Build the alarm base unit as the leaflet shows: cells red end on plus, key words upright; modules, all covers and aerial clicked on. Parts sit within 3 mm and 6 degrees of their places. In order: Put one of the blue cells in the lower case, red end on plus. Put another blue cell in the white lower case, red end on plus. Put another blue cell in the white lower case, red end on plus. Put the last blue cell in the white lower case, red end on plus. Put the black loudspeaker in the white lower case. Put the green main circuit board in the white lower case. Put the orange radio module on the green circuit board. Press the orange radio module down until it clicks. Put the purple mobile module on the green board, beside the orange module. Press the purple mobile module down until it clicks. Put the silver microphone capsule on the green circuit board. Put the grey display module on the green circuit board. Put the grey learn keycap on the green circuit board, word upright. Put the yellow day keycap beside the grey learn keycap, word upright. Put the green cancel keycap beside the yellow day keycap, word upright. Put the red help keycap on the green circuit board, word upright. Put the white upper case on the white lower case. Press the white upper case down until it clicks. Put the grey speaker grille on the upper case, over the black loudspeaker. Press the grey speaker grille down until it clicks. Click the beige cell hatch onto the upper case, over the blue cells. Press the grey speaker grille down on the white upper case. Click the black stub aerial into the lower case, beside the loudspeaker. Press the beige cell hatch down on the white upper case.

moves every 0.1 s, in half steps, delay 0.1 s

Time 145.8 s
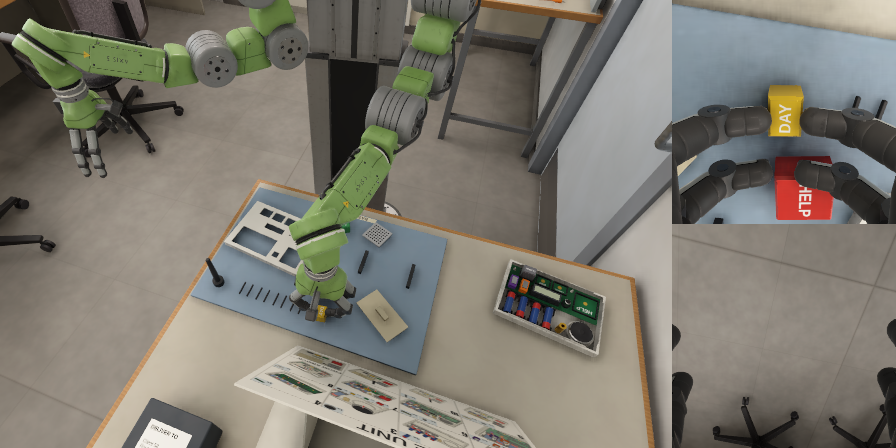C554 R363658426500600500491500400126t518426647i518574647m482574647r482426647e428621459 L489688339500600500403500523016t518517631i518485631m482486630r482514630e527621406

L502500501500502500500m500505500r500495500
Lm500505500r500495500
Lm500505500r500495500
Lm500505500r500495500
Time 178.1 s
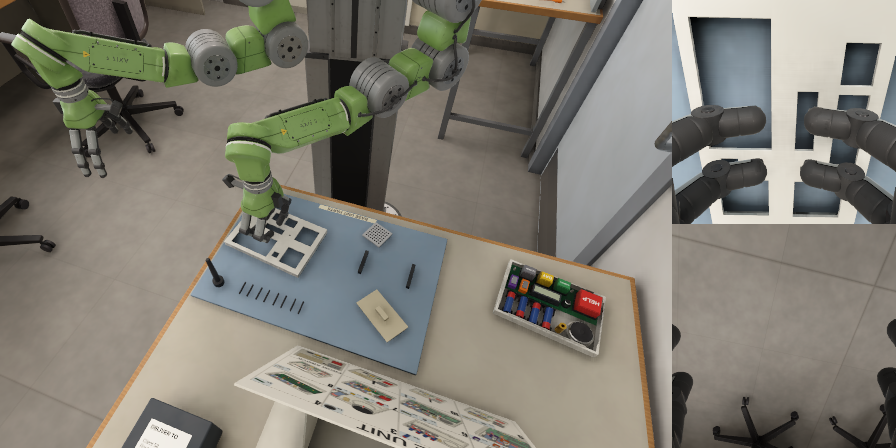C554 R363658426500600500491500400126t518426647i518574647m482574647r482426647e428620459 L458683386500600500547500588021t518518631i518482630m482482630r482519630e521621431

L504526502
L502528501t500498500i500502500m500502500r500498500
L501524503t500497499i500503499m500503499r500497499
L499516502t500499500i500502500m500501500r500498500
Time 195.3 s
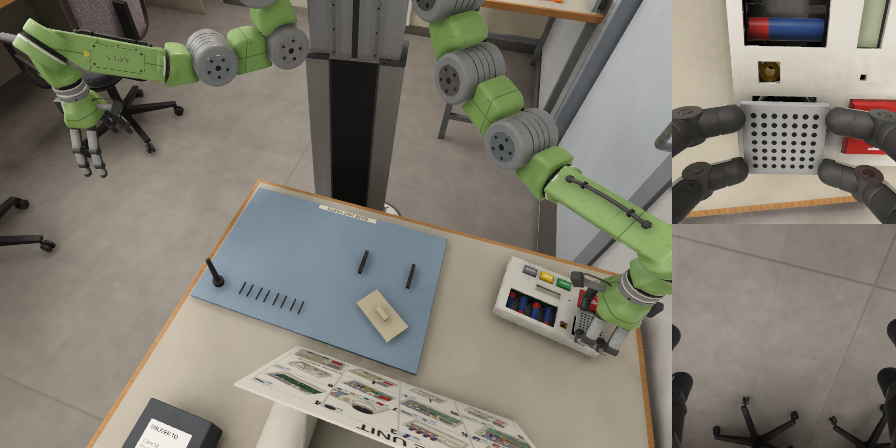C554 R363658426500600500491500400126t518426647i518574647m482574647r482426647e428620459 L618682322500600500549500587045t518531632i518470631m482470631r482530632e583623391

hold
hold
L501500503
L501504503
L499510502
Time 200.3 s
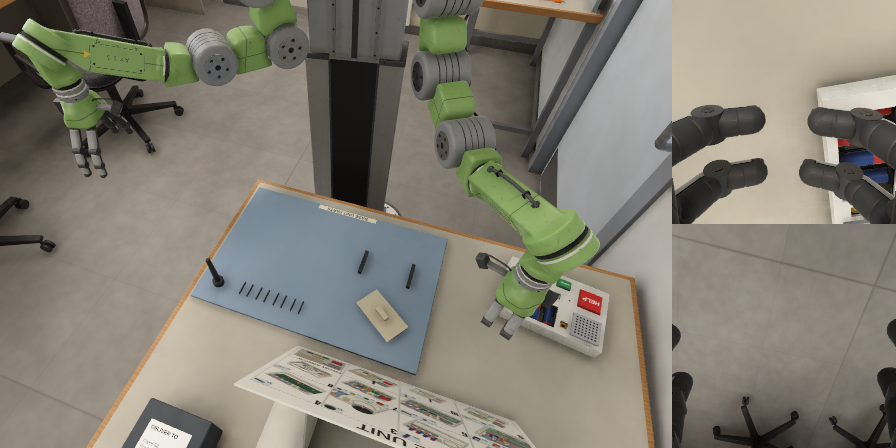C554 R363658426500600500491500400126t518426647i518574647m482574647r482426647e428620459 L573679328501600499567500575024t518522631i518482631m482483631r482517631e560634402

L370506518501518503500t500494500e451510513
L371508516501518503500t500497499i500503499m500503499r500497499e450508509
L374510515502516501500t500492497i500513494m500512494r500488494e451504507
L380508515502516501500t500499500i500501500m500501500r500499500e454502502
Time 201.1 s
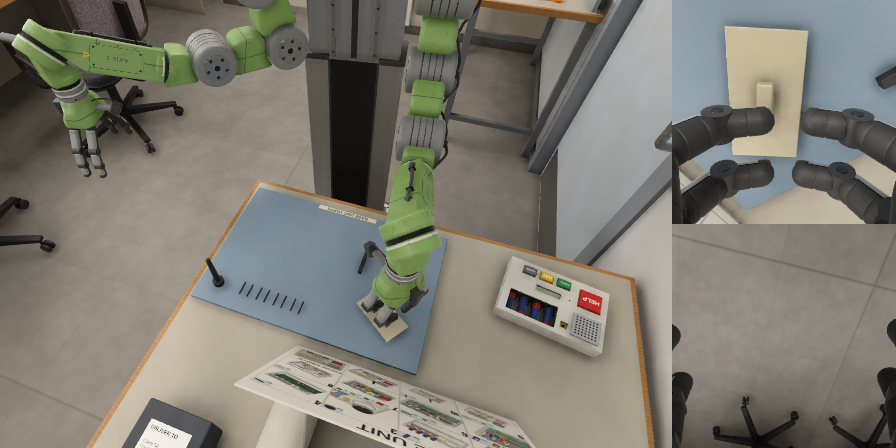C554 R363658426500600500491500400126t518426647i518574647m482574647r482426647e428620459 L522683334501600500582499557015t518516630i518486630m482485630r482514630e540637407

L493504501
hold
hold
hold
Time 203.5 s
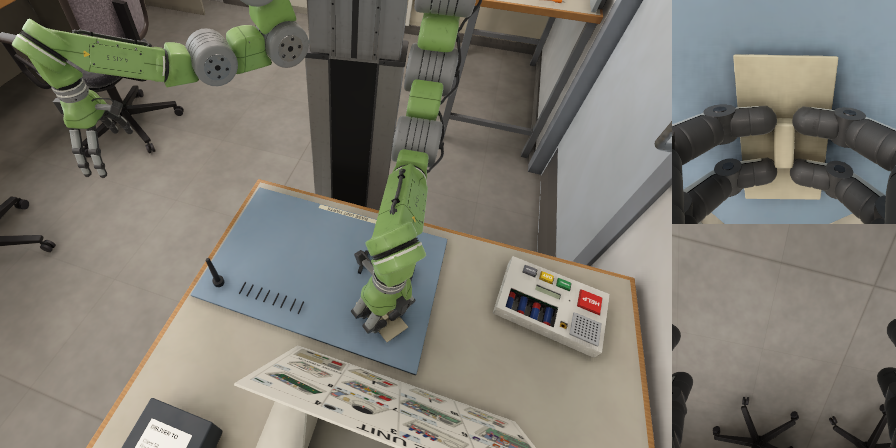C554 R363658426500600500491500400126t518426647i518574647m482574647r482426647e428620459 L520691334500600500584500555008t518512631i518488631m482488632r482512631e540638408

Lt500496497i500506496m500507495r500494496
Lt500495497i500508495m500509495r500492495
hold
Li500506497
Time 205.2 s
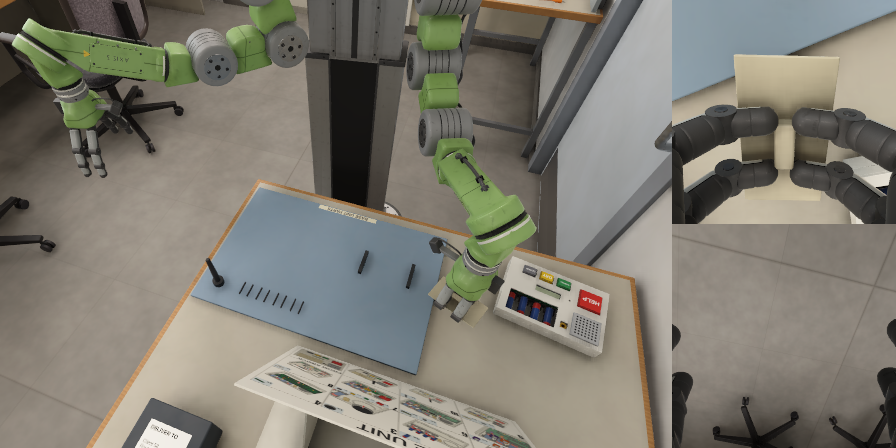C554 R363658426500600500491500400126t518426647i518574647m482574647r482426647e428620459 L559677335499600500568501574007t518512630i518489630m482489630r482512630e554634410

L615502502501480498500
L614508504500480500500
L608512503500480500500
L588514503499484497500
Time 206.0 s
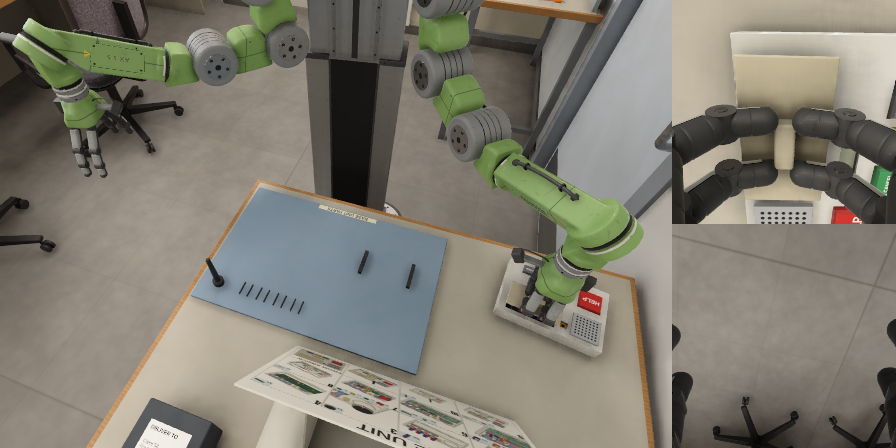C554 R363658426500600500491500400126t518426647i518574647m482574647r482426647e428620459 L596682335500600500549500587007t518512630i518489630m482489630r482512630e570632406

L499500502
hold
hold
hold
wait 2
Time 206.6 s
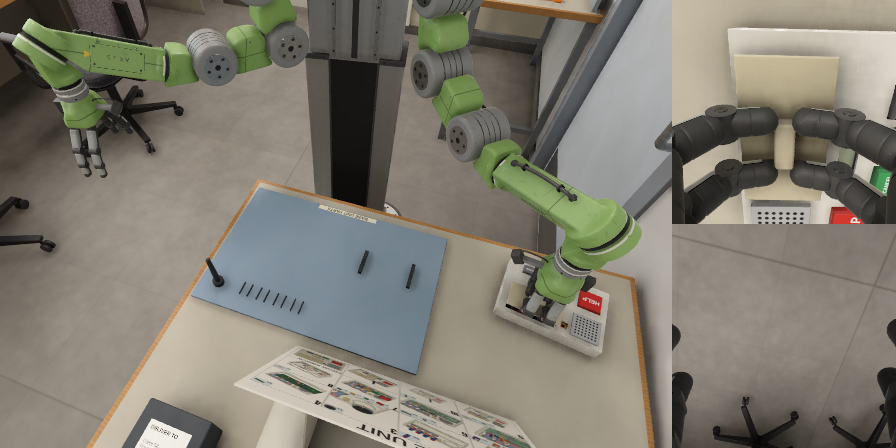C554 R363658426500600500491500400126t518426647i518574647m482574647r482426647e428620459 L596682335501600500549500587007t518512630i518489630m482489630r482512630e569633406

L499498502
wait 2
L499502502499500502500
L499508502
L499514502
L499518502500502500500
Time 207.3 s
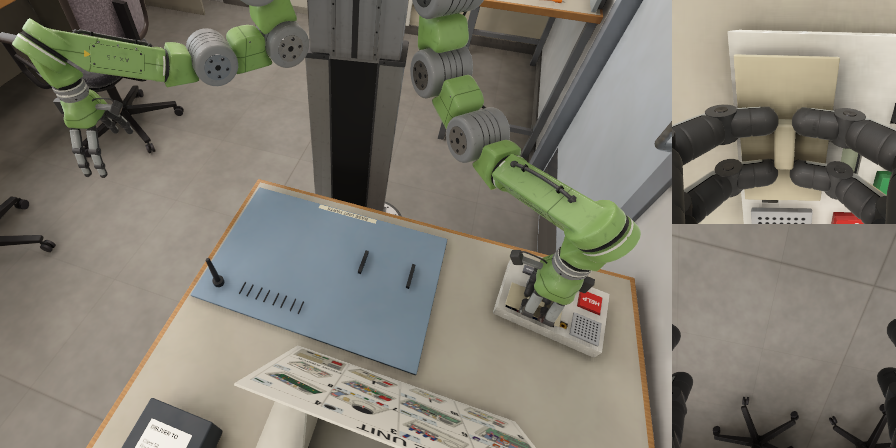C554 R363658426500600500491500400126t518426647i518574647m482574647r482426647e428620459 L596683335500600500549500587007t518512630i518489630m482489630r482512630e570633406

L499520502
L502518501
L501520503
L500526504
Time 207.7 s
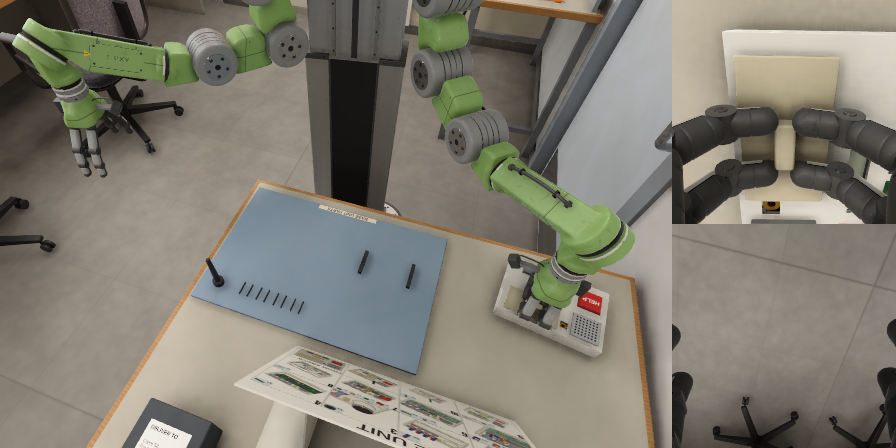C554 R363658426500600500491500400126t518426647i518574647m482574647r482426647e428620459 L596686334500600499549501587007t518512629i518489629m482489630r482512629e569634406

L500530504
L499530502
L501530503
hold
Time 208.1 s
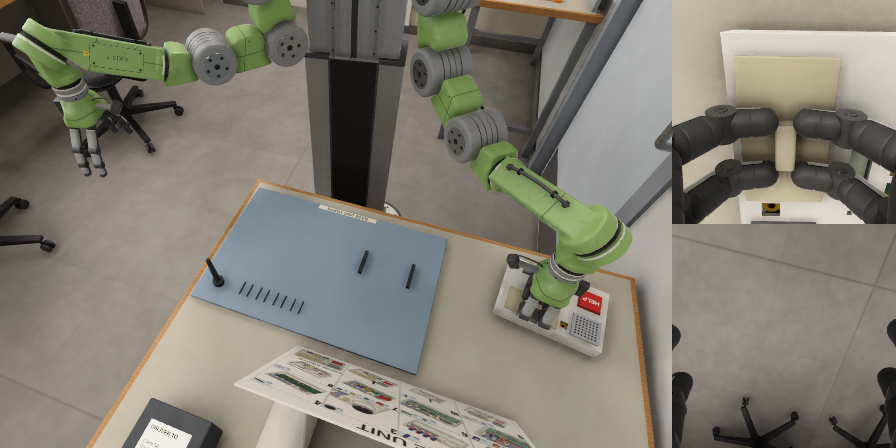C554 R363658427500600499491500400126t518426647i518574647m482574647r482426647e428620459 L596686334501600499549501587007t518512628i518489628m482489629r482513629e569635406

L501522503
L501514503
L501508503
L501502503t500497499i500505498m500506498r500494498
L501500503t500499499i500502499m500502499r500498499
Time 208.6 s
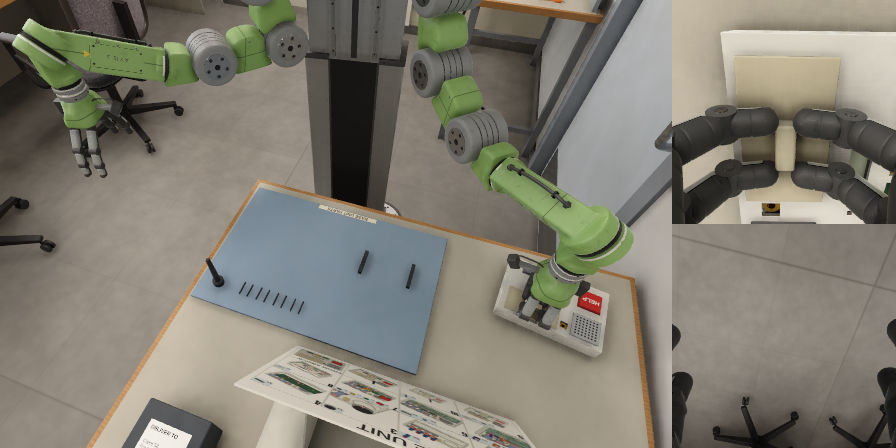C554 R363658426500600500491500400126t518426647i518574647m482574647r482426647e428620459 L596686335500600499549500587007t518512629i518489629m482489629r482513629e569635406

L501498503t500501500i500499500m500499500r500500499
Lr500501500
Lt500501500i500499500m500499500r500501500
hold
Lt500500499
L499498502i500500499m500500499
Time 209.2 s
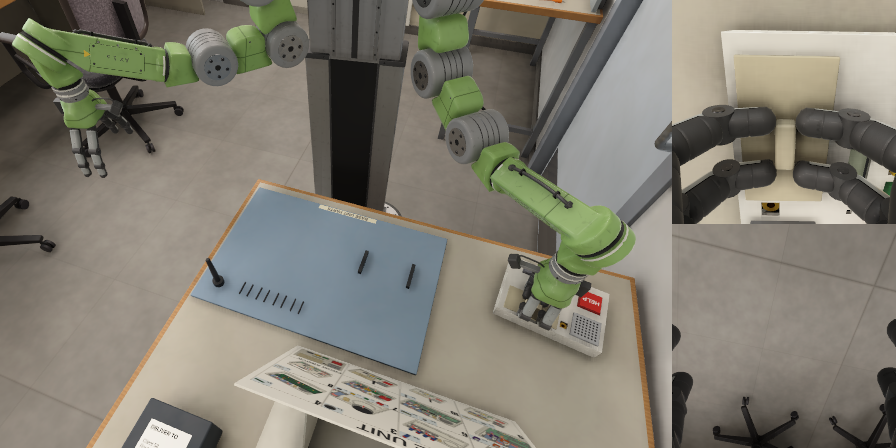C554 R363658426500600500491500400126t518426647i518574647m482574647r482426647e428620459 L596686335500600500549500587011t518514629i518487629m482488630r482514629e569634406

L499492502
L504484500
L521476492
L539474480t500503501i500496501m500496501r500503500
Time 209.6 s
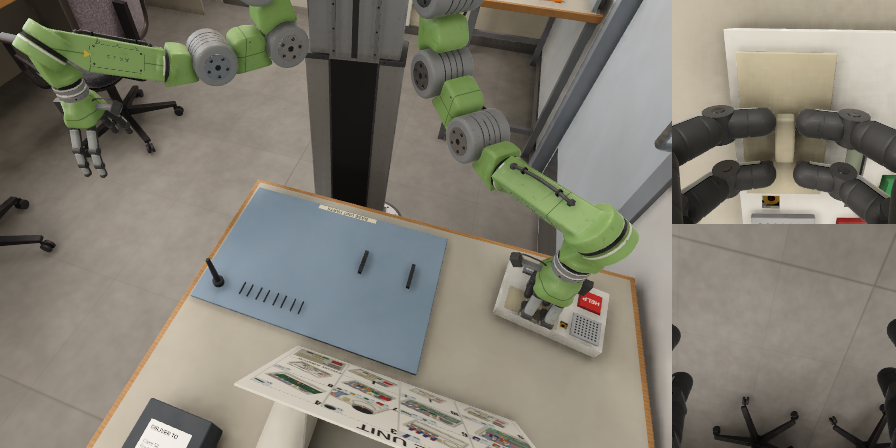C554 R363658426500600500491500400126t518426647i518574647m482574647r482426647e428620459 L597684334500600500549500587010t518514628i518487628m482488629r482514629e570634406

L563482466t500509502i500490502m500490502r500509501
L579492458r500508501
L577500459m500493501r500506501
L565506467
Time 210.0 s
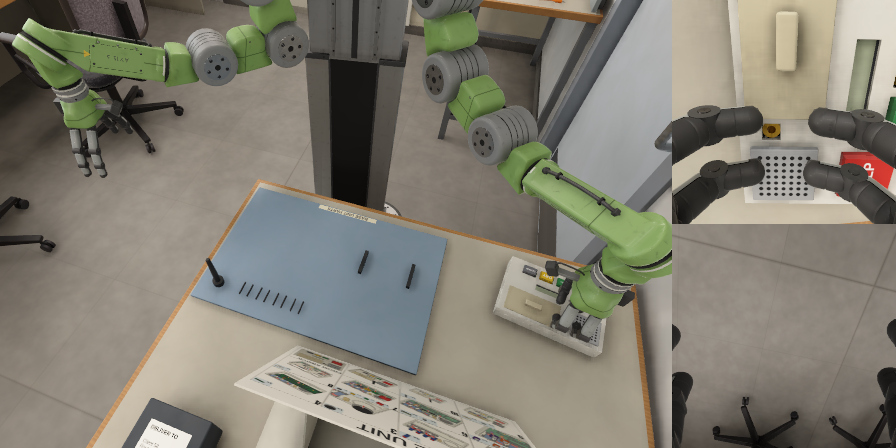C554 R363658426500600500491500400126t518426647i518574647m482574647r482426647e428620459 L611681326499600501549500587027t518522630i518479630m482480630r482521630e577626397

L541508481
L518506493
L504508500
L500510500
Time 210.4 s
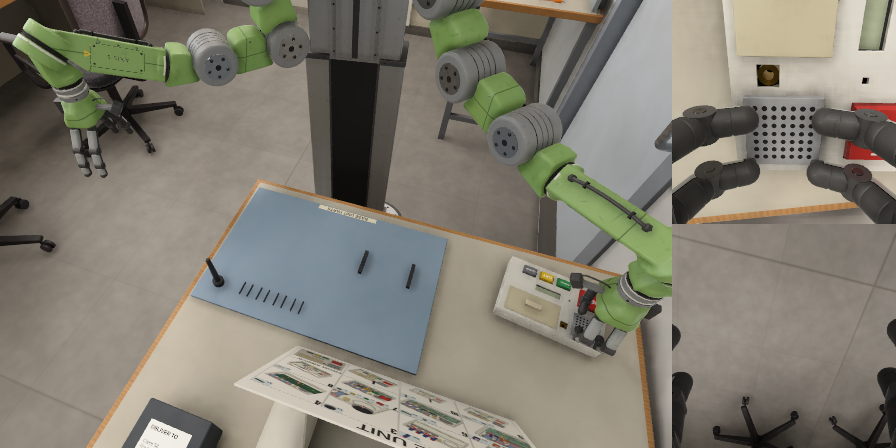C554 R363658426500600500491500400126t518426647i518574647m482574647r482426647e428620459 L618683322499600501549500587029t518523630i518478630m482477631r482523630e584620391

L499516502
L499520502
L499522502
L499530502i500499501m500499501
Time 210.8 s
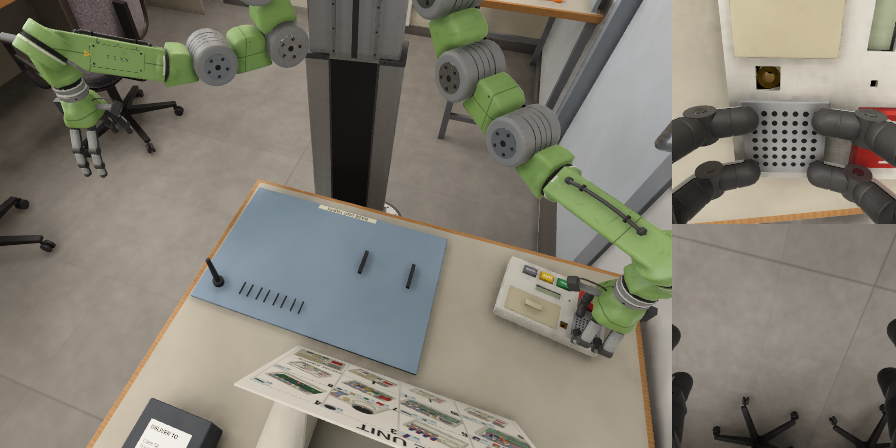C554 R363658426500600500491500400126t518426647i518574647m482574647r482426647e428620459 L619686322500600500549500587029t518523630i518478630m482478630r482523630e584621391

L499534502t500500501
L498538504t500500502r500500502
Li500498502m500498502
L498538504t500500503i500498503
Lr500500503
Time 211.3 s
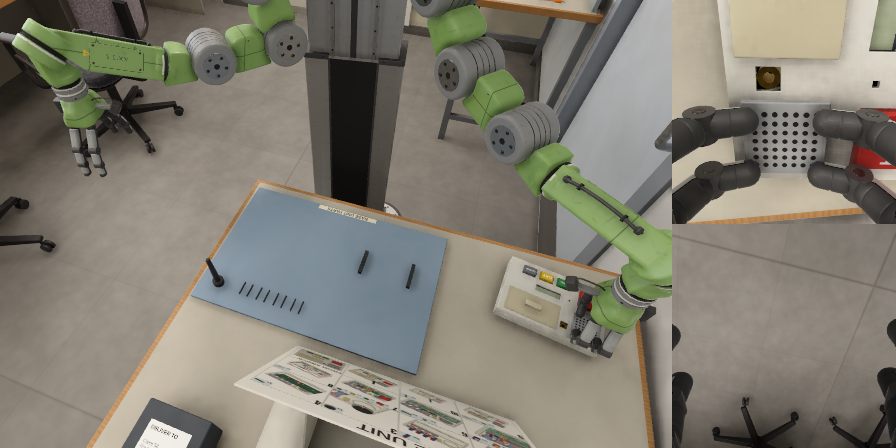C554 R363658427500600499491499400126t518426647i518574647m482574647r482426647e428620459 L619686322501600499549501587029t518523629i518478629m482478629r482523629e584621391

Lt500500504m500498503
Li500497504
L499532502m500497503r500501503
L499522502t500500504i500497504r500501503
L498502504r500501503
L495478502t500501503
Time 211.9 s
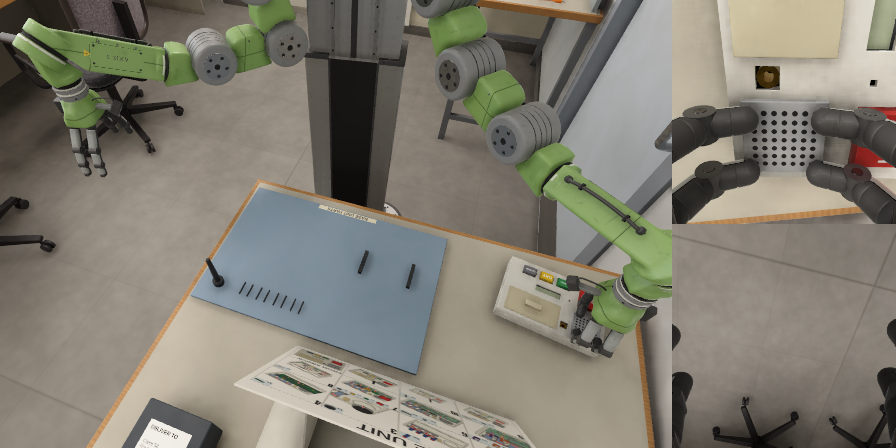C554 R363658427500600500491500400126t518426647i518574647m482574647r482426647e428620459 L619685322500600500549500587029t518522631i518478631m482477631r482522631e584620390

L481458505i500497502
L458446510t500497499i500504499m500504499r500496499
L429456517t500496497i500506497m500505498r500494497
L406470520t500493495i500513494m500511495r500488494e451524522
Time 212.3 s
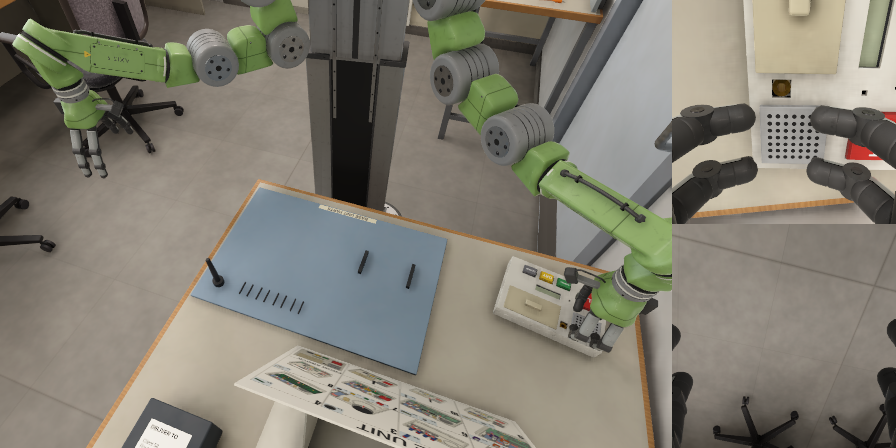C554 R363658426500600500491500400126t518426647i518574647m482574647r482426647e428620459 L613677323500600499549500587029t518521633i518477633m482477632r482522632e581621393

L388484521502502501500t500500498i500504498m500503498r500497498
L380492520t500497498i500507497m500507497r500493497
L376492520502502501500t500501501i500496502m500498502r500504502
L378490521t500501501
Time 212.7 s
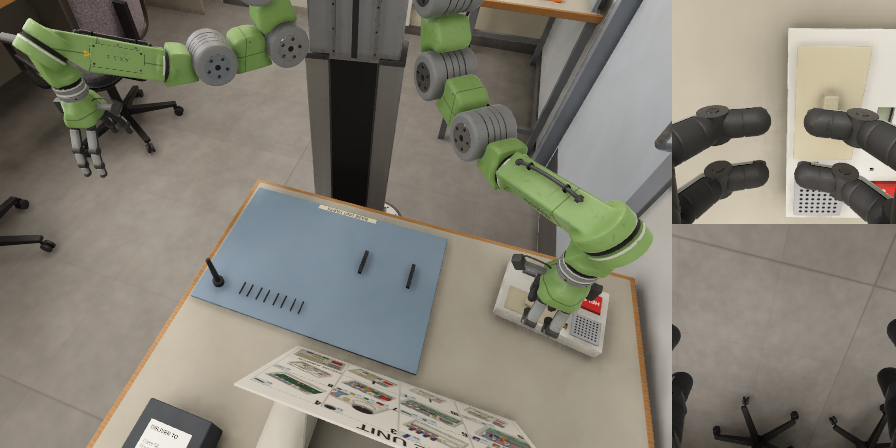C554 R363658426500600500491500400126t518426647i518574647m482574647r482426647e428620459 L588674327501600499550500587016t518517629i518486629m482484628r482514628e569626399

L377490523501502503500
L377492523501504503500
L377492523
L376492520504502502500e452498514
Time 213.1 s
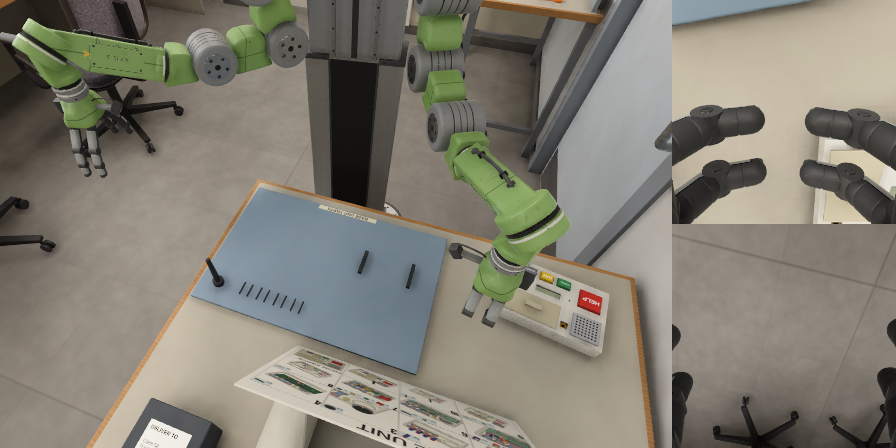C554 R363658426500600500491500400126t518426647i518574647m482574647r482426647e428620459 L562672331501600499552501585022t518519630i518481631m482482631r482518630e557627406

L378492521
L378490521501502503500
L377492523501502503500
L377490523
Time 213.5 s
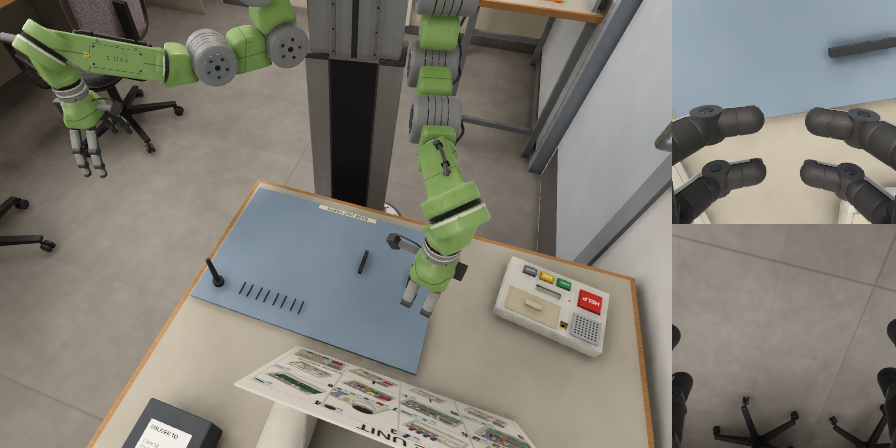C554 R363658426500600500491500400126t518426647i518574647m482574647r482426647e428620459 L535670336501600499553500585022t518519630i518481631m482482631r482518630e547626410

L379490522502502501500
L379490522499504502500e452488495
L379490522e450490494
L380492520501502503500e448484490
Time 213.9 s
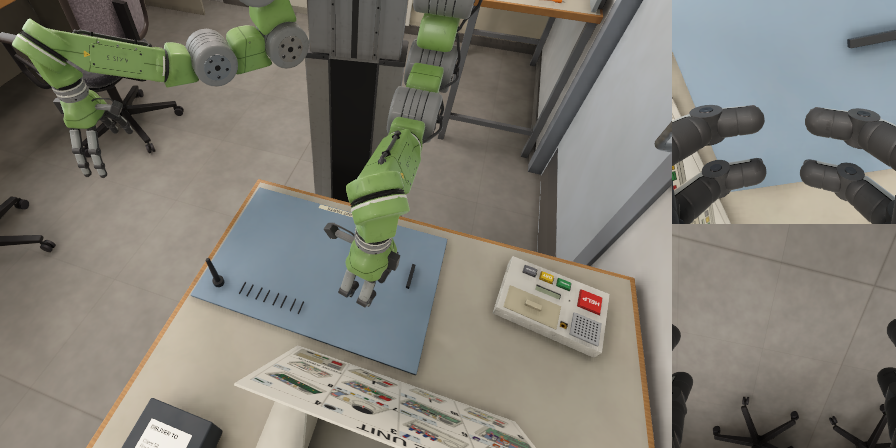C554 R363658426500600500491500400126t518426647i518574647m482574647r482426647e428620459 L508668340501600500554500584022t518519630i518481631m482482631r482518630e537623411

L380490520e443478486
L381490523499502502500e440478487
L379490522499504502500e438478486
Re498498499 L382490521e435476485
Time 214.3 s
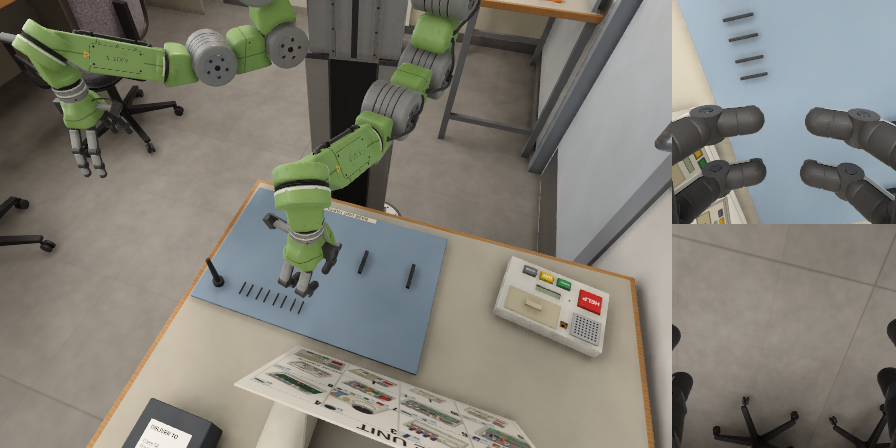C554 R363658426500600500491500400126t518426647i518574647m482574647r482426647e428620459 L482666344501600500556500583022t518519630i518481631m482482631r482518630e524619408

L380488520e430470485
Re498498499 L380488520499502502500e428466486
L384490521
L389492519498502504500
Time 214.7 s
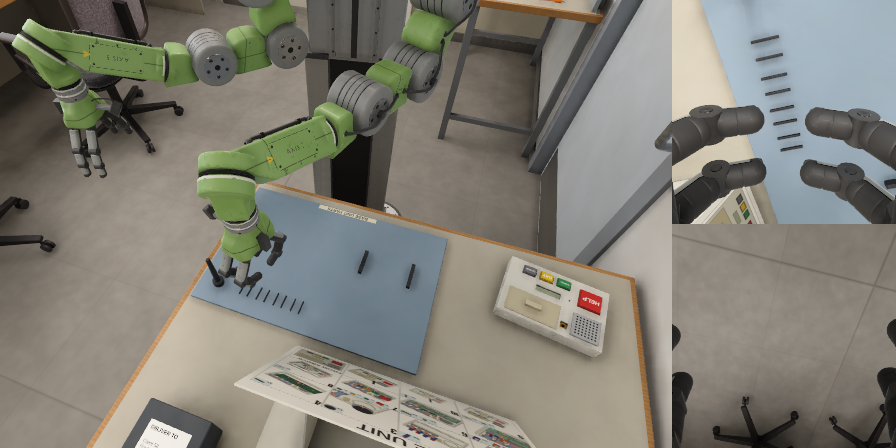C554 R363658426500600500491500400126t518426647i518574647m482574647r482426647e428620459 L455664349501600501557499582022t518519630i518481631m482481631r482518630e509612405

L408498517498502504500
L431502514
L459504508
L484504502
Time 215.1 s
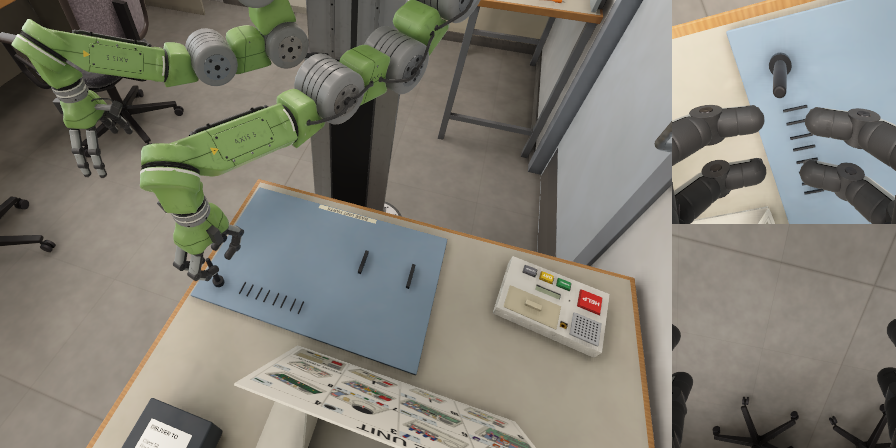C554 R363658426500600500491500400126t518426647i518574647m482574647r482426647e429620459 L436664352501600501558499582022t518519630i518481631m482481631r482518630e495603403

L497504501
hold
hold
hold
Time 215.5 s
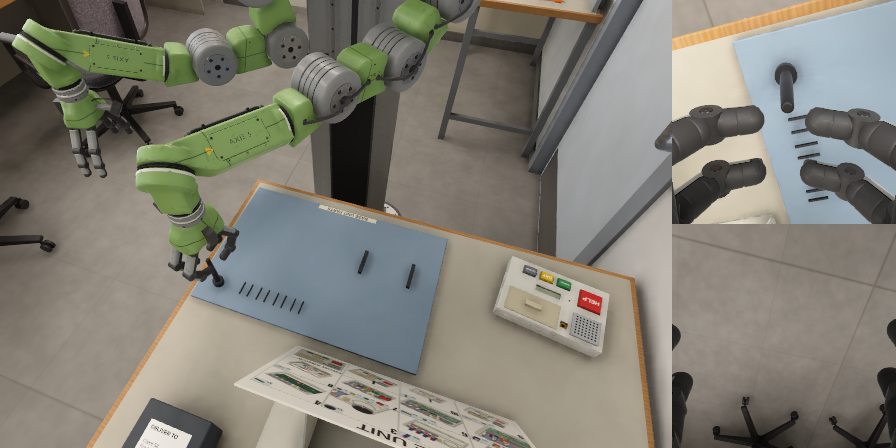C554 R363658426500600500491500400126t518426647i518574647m482574647r482426647e429619459 L435665352500600500558500582022t518519630i518481631m482481631r482518630e494602403

hold
hold
L506498501
hold
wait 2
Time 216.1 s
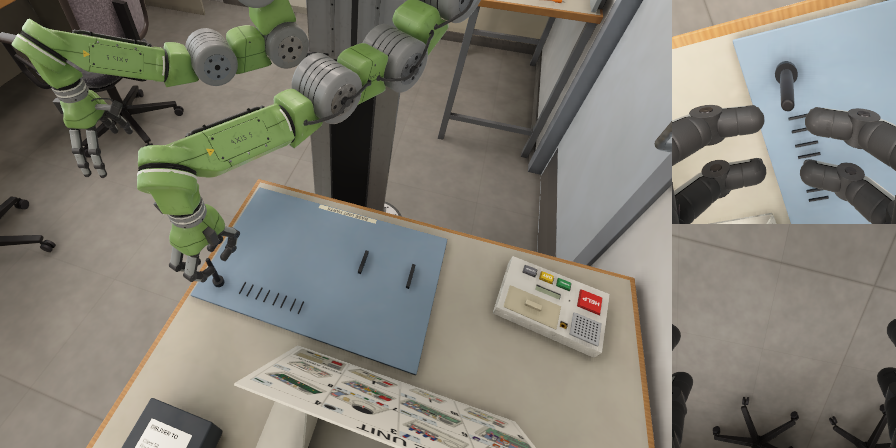C554 R363658426500600500491500400126t518426647i518574647m482574647r482426647e428619459 L435665352500600500558500582022t518519630i518481631m482481631r482518630e494603403

L503506503500502500500e500494500
L504518506
L504534506
L503546503499500502500
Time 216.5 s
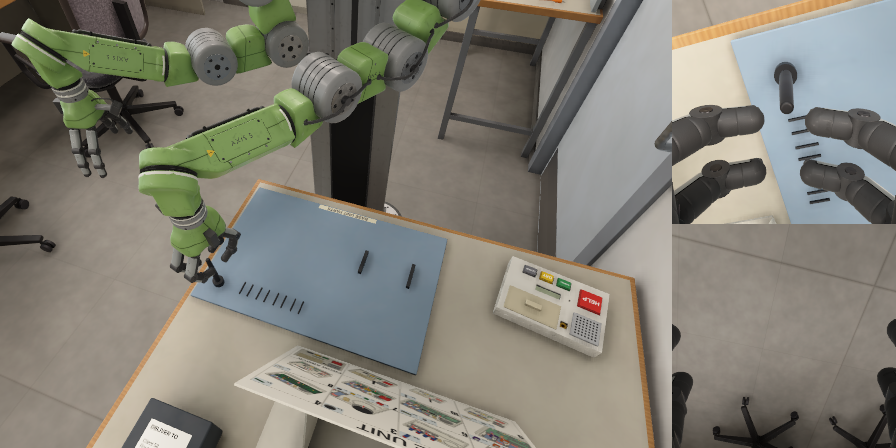C554 R363658426500600500491500400126t518426647i518574647m482574647r482426647e429619459 L435667352500600500558500581022t518519630i518481631m482481631r482518630e494602403

L504548502
L503544503t500498500i500502500m500502500r500499500
L503534503t500497500i500504499m500503499r500497499
L503520503t500498500i500502500m500501500r500499500
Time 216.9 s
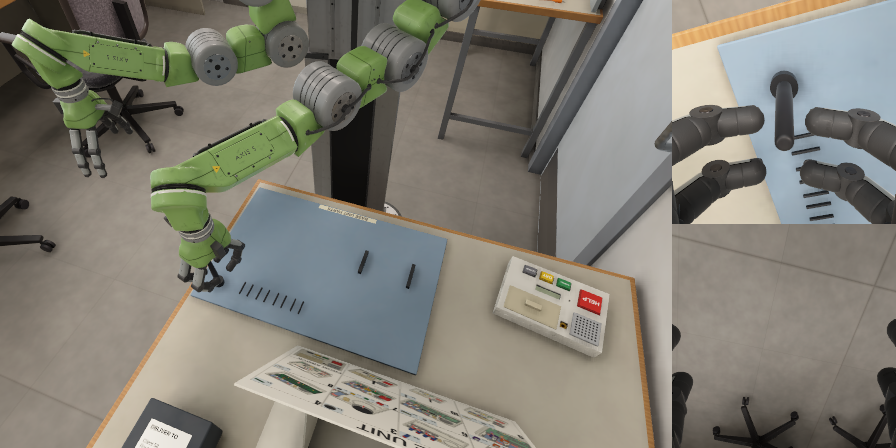C554 R363658426500600500491500400126t518426647i518574647m482574647r482426647e429619459 L435678353500600500558500581022t518519630i518481631m482482631r482518630e494607403

L504508502t500498499i500503498m500503498r500497499
L504502502t500500501i500499500m500500501r500500501
Lt500500501m500499501
Lt500499501i500502501m500502501r500498501
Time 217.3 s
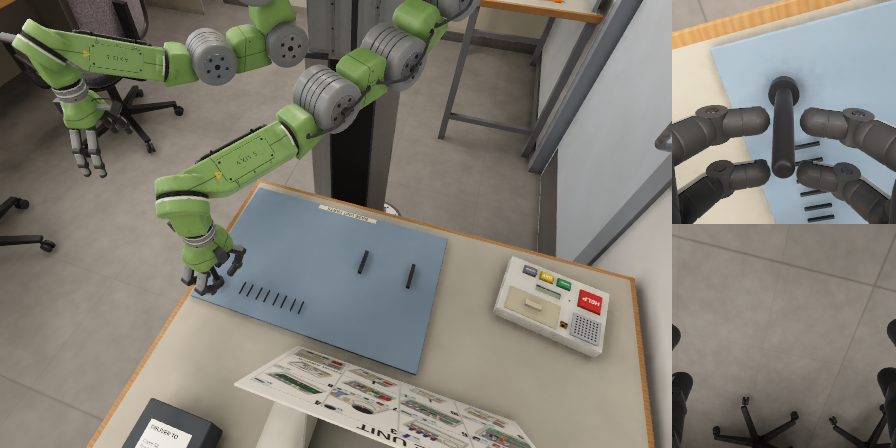C554 R363658426500600500491500400126t518426647i518574647m482574647r482426647e429619459 L435681353499600500558500581017t518516630i518484630m482484630r482516630e494608403

Lt500495500i500504501m500505500r500495500
Lr500495500
Lt500496500i500505500m500505500r500495500
Lt500497500i500505500m500505500r500495500
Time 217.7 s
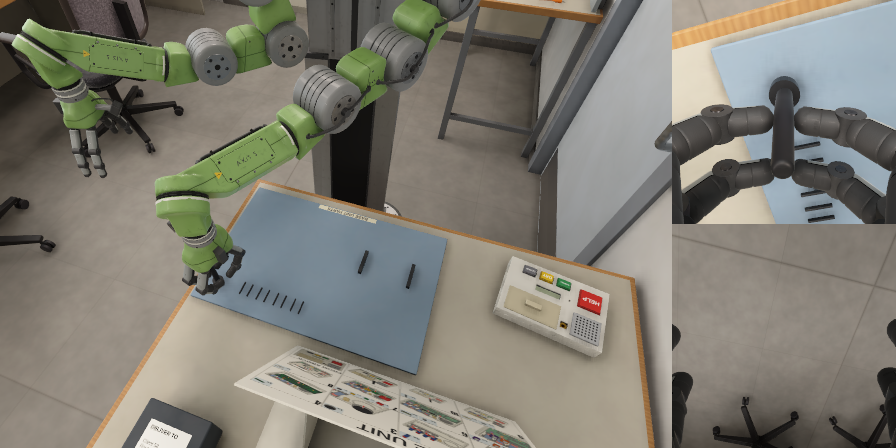C554 R363658426500600500491500400126t518426647i518574647m482574647r482426647e429619459 L435681353499600500558500581010t518512631i518487631m482488631r482512631e494608403

Lt500501500i500501500m500505500r500495500
Lm500505500r500495500
Lt500497498i500506497m500504498r500496498
Lt500490494i500515491m500512491r500488491
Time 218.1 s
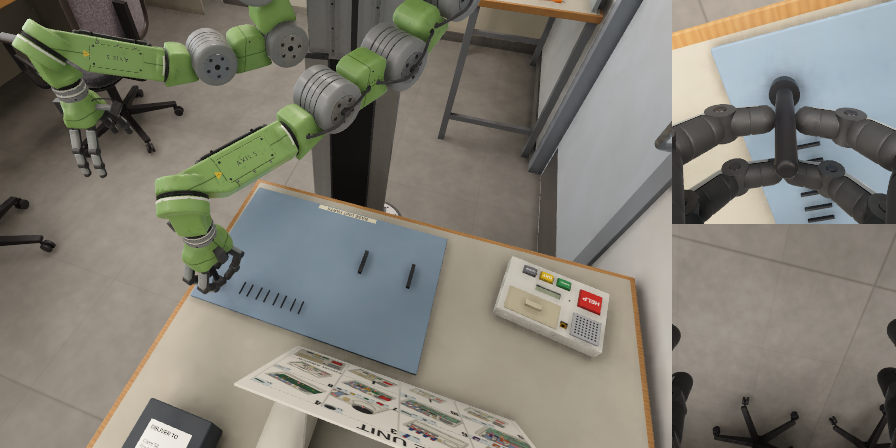C554 R363658426500600500491500400126t518426647i518574647m482574647r482426647e429619459 L435681353499600500558500581009t518513631i518488631m482493631r482507631e494608403

Lt500484489i500522484m500519484r500481484
Lt500484489i500524483m500520484r500479484
Lt500484489m500521484r500479484
Li500525482
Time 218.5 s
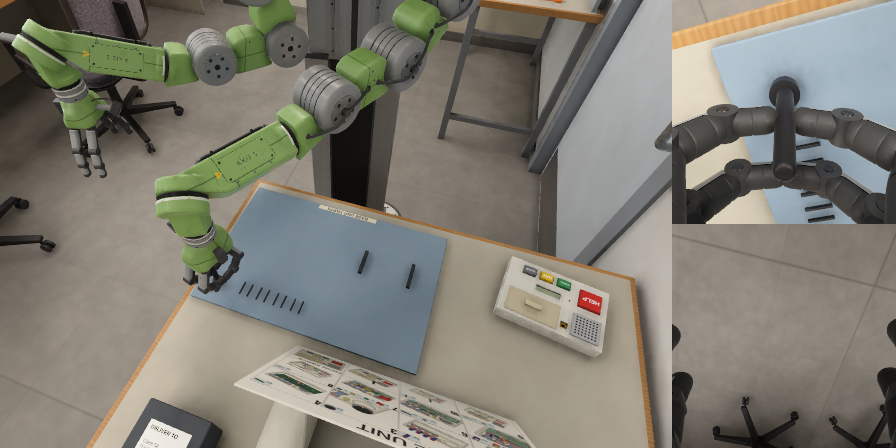C554 R363658426500600500491500400126t518426647i518574647m482574647r482426647e429619459 L435681353499600500558500581005t518510630i518489631m482495628r482505629e494608403

Lt500484489
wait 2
L504490502
L504480502
L508468501
L517458501
